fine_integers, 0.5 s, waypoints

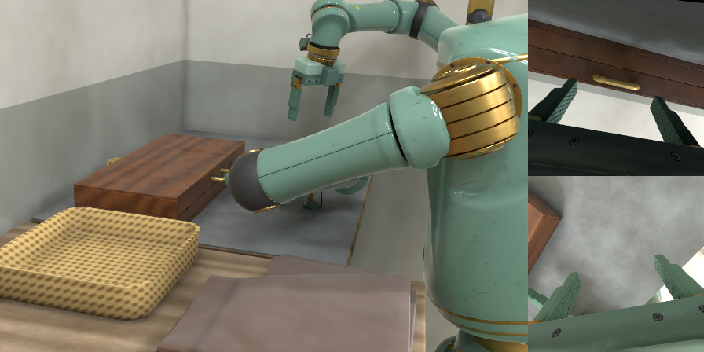R 470 -261 148, 15 -9 -99, -51 -86 0, 96. L 534 -22 63, 98 15 -13, -15 99 -2, 96. Base. Camera 68 1034 411, 35 -89 -29, -92 -38 5
47043,-26112,14818,29755,-8214,2579,9592,53425,-2187,6316,-1411,16954,985,9565,0,0,0

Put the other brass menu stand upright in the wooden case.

47098,-26114,14782,29753,-8214,2569,9592,52088,-3307,6279,-889,17003,535,9565,1133,-1760,506
